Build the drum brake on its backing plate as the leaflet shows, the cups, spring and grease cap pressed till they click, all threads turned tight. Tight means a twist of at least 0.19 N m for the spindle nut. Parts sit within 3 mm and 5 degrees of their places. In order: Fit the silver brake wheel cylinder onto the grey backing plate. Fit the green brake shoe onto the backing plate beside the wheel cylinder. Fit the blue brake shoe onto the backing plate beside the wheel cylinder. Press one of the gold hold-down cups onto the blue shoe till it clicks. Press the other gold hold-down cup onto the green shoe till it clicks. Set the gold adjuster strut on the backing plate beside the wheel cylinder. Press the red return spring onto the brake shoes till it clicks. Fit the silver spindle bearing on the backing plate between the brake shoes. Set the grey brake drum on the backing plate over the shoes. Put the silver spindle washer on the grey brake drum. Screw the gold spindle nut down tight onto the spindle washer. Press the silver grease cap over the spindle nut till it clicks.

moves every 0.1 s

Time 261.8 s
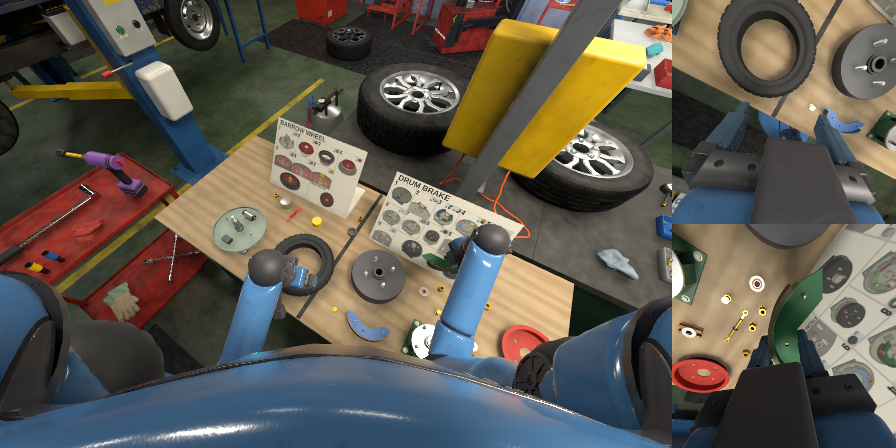C558 R586684327506599516474486596038e553656250 L468674311510596524597496478094e436654231

R488502501
R497500500
hold
hold
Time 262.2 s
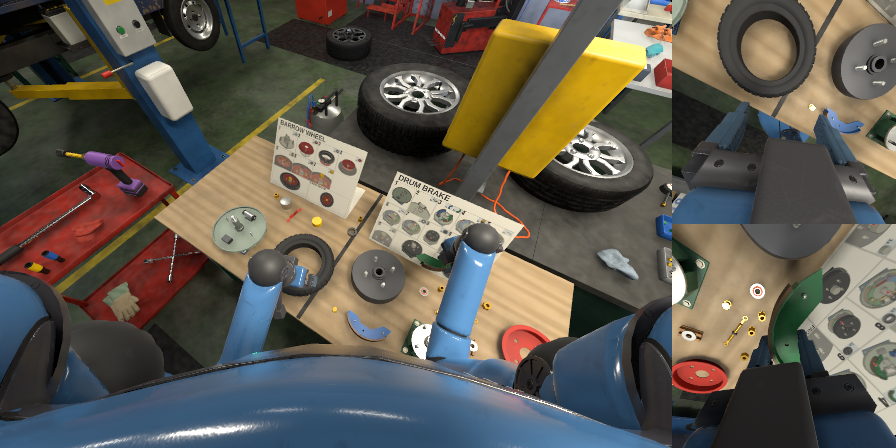C558 R583684327506599515472487595038e552656249 L468674311510596524597495478094e436654231

hold
B500503499
B500508497
B500514496
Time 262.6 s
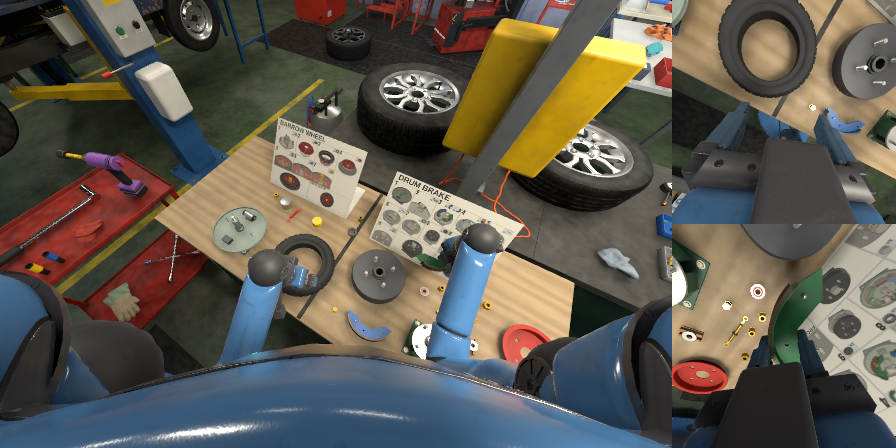C558 R583685327506599515472487595038e551656249 L468674311510596524597496478094e435654231

B500520495
B500526493
B500532492
B501537490
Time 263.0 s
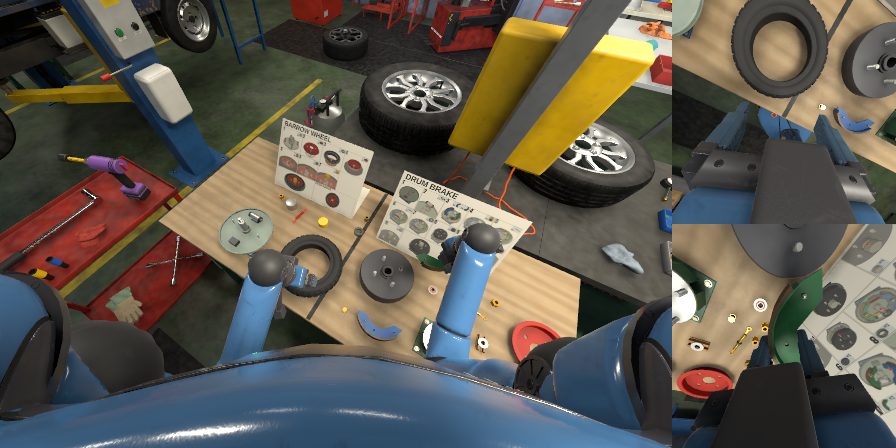C558 R583685327506599515472487595038e552656249 L468674311510596524597496478094e436654231

B501541489
B501545488
B501549487
B501552486
